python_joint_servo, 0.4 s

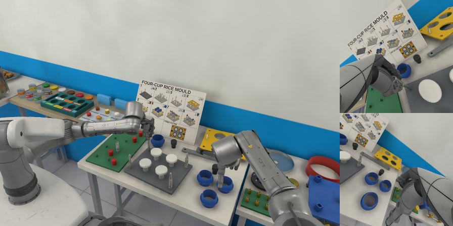R joints 78 88 -69 110 -103 62 -133, 591 -330 190, 0 0 -100, 100 0 0, 104, tips 9 -10 133, 25 112 135, 7 113 135, -11 113 131. L joints 62 36 -52 102 36 -96 74, 722 117 117, 0 0 -100, -98 -18 0, 8, tips 16 -37 134, 26 -62 135, 7 -60 135, -11 -46 60. Torso joints 664. Base. Camera -129 -496 893, 74 43 -52, 51 -86 3
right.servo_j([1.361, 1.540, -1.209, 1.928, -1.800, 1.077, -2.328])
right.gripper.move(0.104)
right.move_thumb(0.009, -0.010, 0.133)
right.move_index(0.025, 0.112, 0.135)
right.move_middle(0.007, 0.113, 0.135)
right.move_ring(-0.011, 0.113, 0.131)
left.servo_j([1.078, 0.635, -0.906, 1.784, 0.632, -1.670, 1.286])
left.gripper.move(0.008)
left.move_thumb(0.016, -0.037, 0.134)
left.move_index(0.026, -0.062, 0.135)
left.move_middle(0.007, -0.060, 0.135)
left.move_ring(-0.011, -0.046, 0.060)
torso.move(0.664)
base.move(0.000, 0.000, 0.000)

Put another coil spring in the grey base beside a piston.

left.servo_j([1.002, 0.619, -0.972, 1.746, 0.550, -1.571, 1.311])
left.gripper.move(0.000)
left.move_thumb(0.016, -0.038, 0.134)
left.move_index(0.026, -0.063, 0.135)
left.move_middle(0.007, -0.060, 0.136)
